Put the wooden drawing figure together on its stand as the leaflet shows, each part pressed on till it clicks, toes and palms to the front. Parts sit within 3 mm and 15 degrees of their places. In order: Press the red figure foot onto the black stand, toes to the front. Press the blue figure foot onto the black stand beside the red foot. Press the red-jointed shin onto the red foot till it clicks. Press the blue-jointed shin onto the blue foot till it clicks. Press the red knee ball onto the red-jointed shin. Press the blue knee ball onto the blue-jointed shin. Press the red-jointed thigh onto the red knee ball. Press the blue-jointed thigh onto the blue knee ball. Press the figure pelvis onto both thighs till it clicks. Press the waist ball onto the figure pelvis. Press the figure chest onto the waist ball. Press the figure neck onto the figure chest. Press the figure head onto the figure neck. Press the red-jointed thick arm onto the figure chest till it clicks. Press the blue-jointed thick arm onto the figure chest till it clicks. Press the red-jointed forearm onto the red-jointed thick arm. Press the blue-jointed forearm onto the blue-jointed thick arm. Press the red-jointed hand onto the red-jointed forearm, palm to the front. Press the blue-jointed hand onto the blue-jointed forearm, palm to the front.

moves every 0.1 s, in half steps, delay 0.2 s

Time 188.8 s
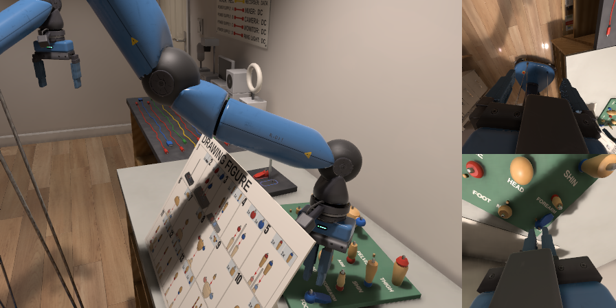C524 R543623378491598485586500449015e476533400 L374569517500600500600500499094e341536448

hold
hold
hold
R497512501501502498500
R497526501
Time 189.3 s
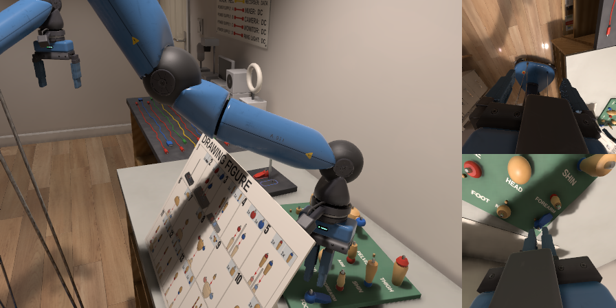C524 R543623378491598485586500448015e476533400 L374569517500600500600500499094e341536448

R499528502500502500500
R502522501
R500516500
R500508500
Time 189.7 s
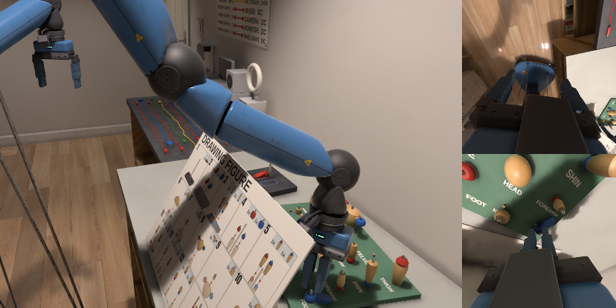C524 R543628378491598485585500447015e480531399 L374569517500600500600500499094e341536448

R500502500
hold
hold
R500500500500500500485
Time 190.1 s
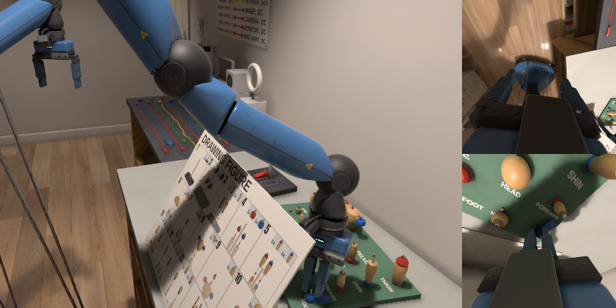C524 R543629378491599485585500447015e481530399 L374569517500600500600500499094e341536448

hold
R500500500
hold
hold
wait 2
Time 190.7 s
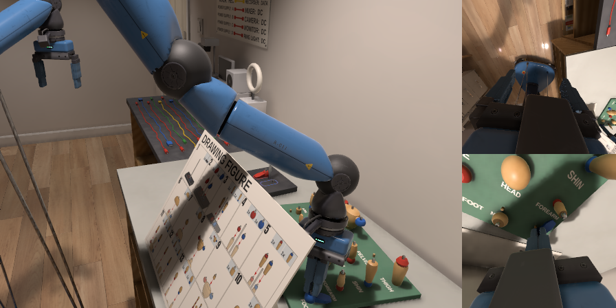C524 R543630378491598485585500447005e481530399 L374569517500600500600500499094e341536448

hold
R500486500
R499468502500502500500
R498450510500508500500
R498440523500516500500
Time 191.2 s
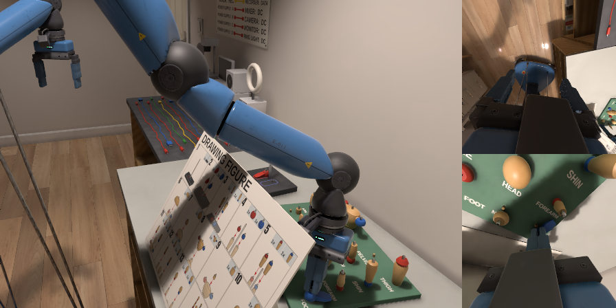C524 R543626379491599485585500447005e478532400 L374569517500600500600500499094e341536448

R496448537500526500500
R496464548500534500500
R497480552500536500500
R497488551500536500500
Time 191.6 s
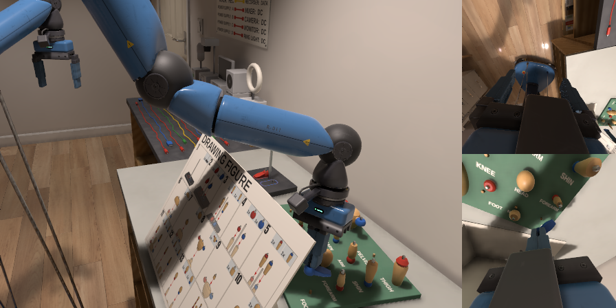C524 R542615386489599487573499432005e472536403 L374569517500600500600500499094e341536448

R495494550500536500500
R495496552502536501500
R495498552502536501500
R497498551500536500500
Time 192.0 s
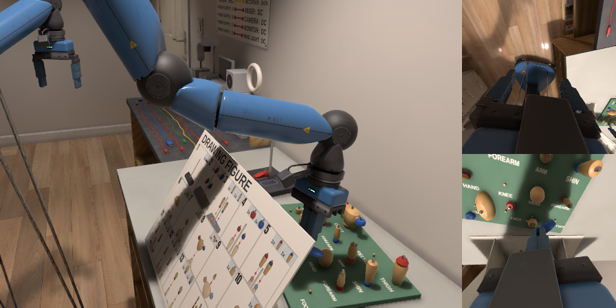C524 R541614398486598491552499415005e472536406 L374569517500600500600500499094e341536448

R495498550500534500500
R495496552500534500500
R497498552500536500500
R497498551502536501500
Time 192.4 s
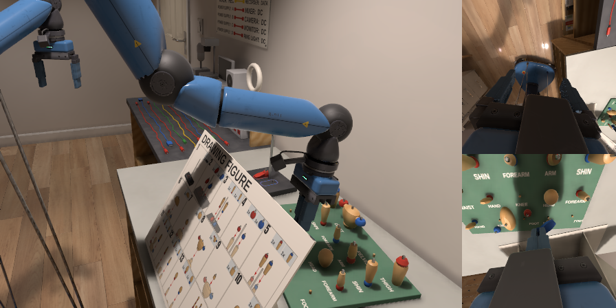C524 R540613409484598494527499404005e472536410 L374569517500600500600500499094e341536448

R497496551503536499500
R497496551501536498500
R495498552500536500500
R497498552500534500500
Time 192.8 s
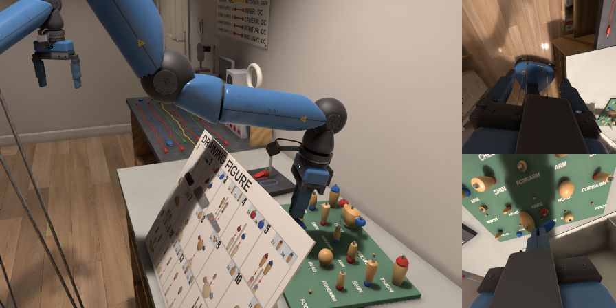C524 R539613421483599500499499400005e472536413 L374569517500600500600500499094e341536448

R497496551500534500500
R497496551502536501500
R497498551502536501500
R497498551500536500500
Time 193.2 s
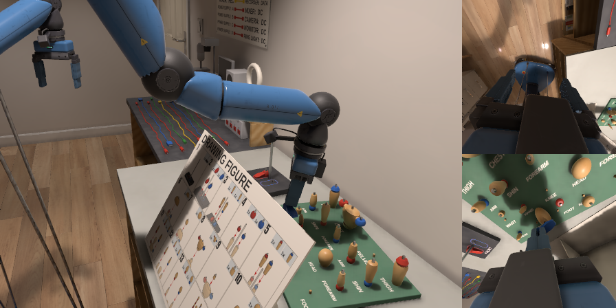C524 R539612432483599504473499404005e472536416 L374569517500600500600500499094e341536448

R497496551500536500500
R497496551500536500500
R497496551500534500500
R499496551501534498500
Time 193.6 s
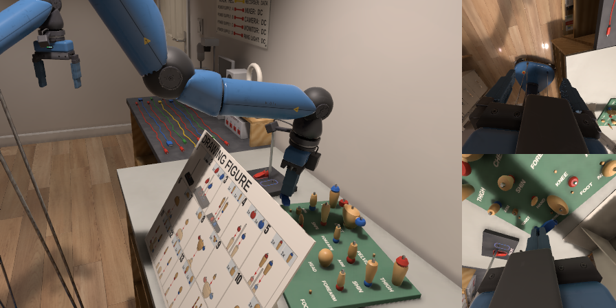C524 R538612443485599508447499415005e472535419 L374569517500600500600500499094e341536448

R499498551501536498500
R497498551502536501500
R497496551502536501500
R497496551500536500500
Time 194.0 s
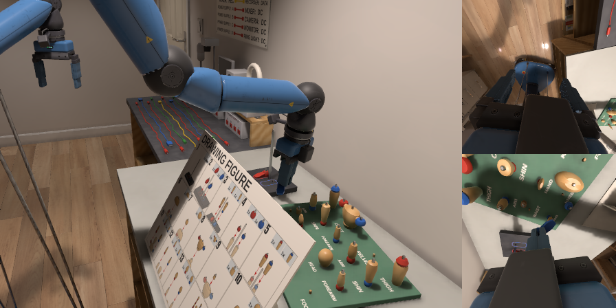C524 R538611455488599512426499432005e471535422 L374569517500600500600500499094e341536448

R497498551500536500500
R497498551500536500500
R497496551500536500500
R498496549501534498500
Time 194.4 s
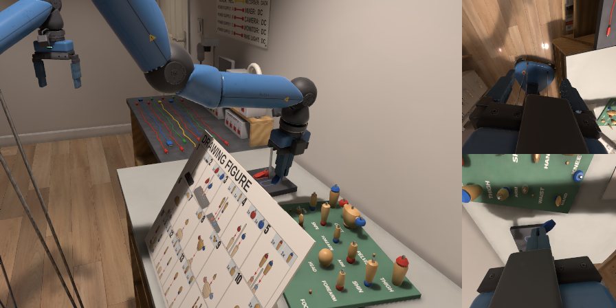C524 R537611466492599515411499455005e471535426 L374569517500600500600500499094e341536448

R498496549501534498500
R499496551500536500500
R500496549502536501500
R499498547502534501500
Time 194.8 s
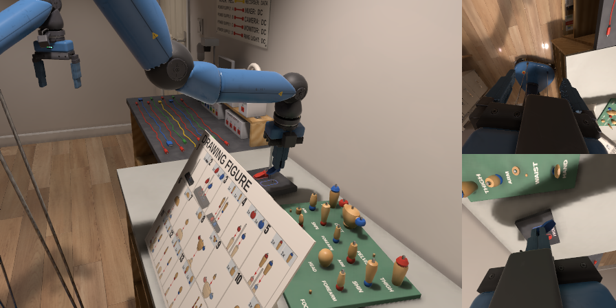C524 R537610478496599516402499481005e471533431 L374569517500600500600500499094e341536448

R497498540500528500500
R498498532500522500500
R500498522501516498500
R499498513500510500500
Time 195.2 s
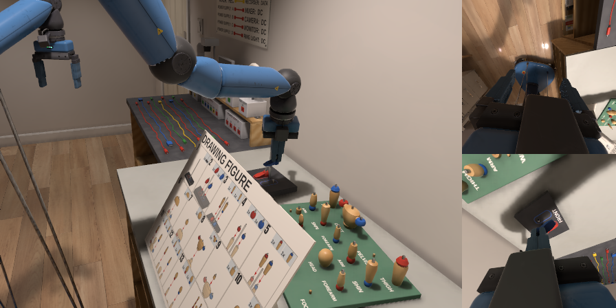C524 R536610487500599517400499503005e471532435 L374569517500600500600500499094e341536448

R498498506
R499498504500502500500
hold
hold
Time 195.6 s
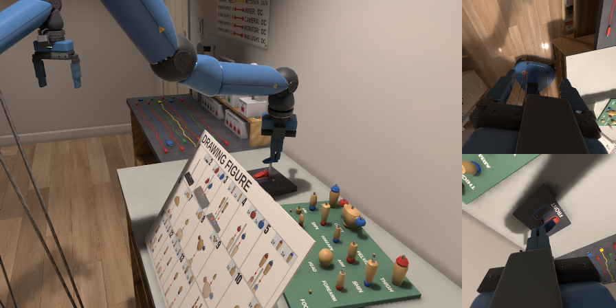C524 R536610489501599517400499508005e471531436 L374569517500600500600500499094e341536448

hold
R501504498 L500504500
R501518498e500518500 L500518500e500518500
R502534501e500536500 L500534500e500536500
R500544500e500544500 L500544500e500544500
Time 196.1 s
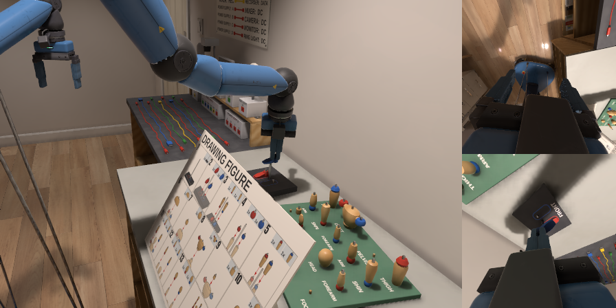C524 R536611489501599517400500508005e472533436 L374571517500600500600500499094e341537448

R501544503e500542500 L500544500e500542500
R500540500e498542499 L500540500e500542500
R500526500e496538499 L498526499e501534503
R498510499 L498510499
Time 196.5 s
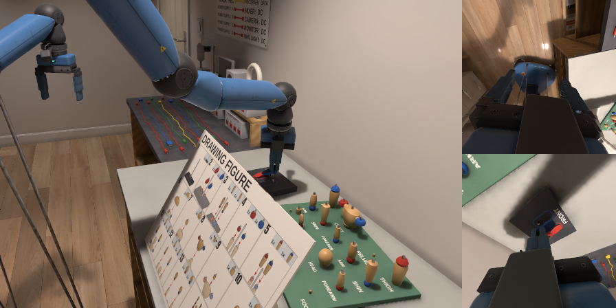C524 R536621489501599517400499508005e472542436 L374581517500600500600500499094e341547448

hold
hold
hold
hold
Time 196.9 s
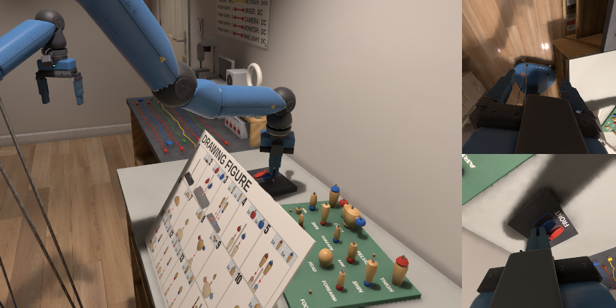C524 R536623489501599517400499508005e471545436 L374582517500600500600500499094e341549448

R503502499
R503506499500502500500
R501508498
R501508498
R501508498
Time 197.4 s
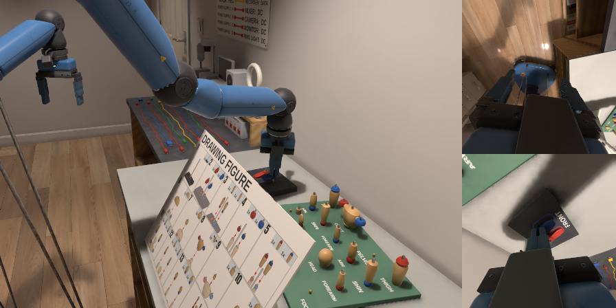C524 R537624489501599517400499509005e472544436 L374582517500600500600500499094e341549448

R500508500
R500510500
R500510500
R498508499
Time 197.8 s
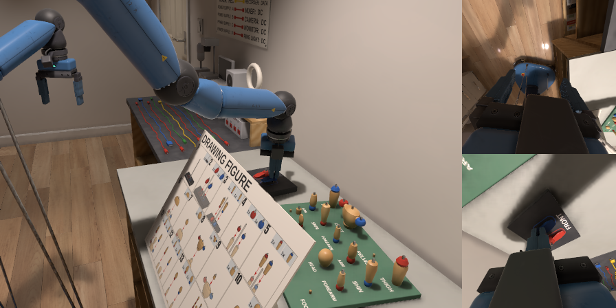C524 R537626488501599517400499509005e473544436 L374582517500600500600500499094e341549448

R498510499
R500508500
R500508500
R501512498
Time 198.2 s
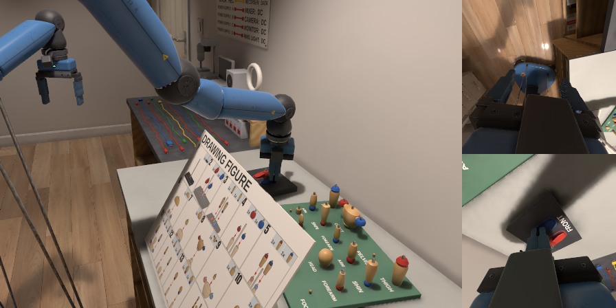C524 R537627489501599517400500509005e473543437 L374582517500600500600500499094e341549448

R501514498
R499518497
R502504501500500500500
hold
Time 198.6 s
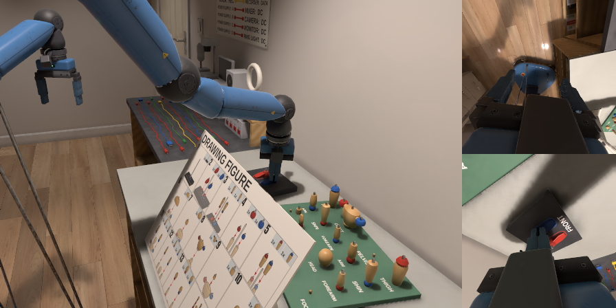C524 R537628489501598518400500509005e474543437 L374582516500600500600500499094e341549448

hold
hold
hold
hold
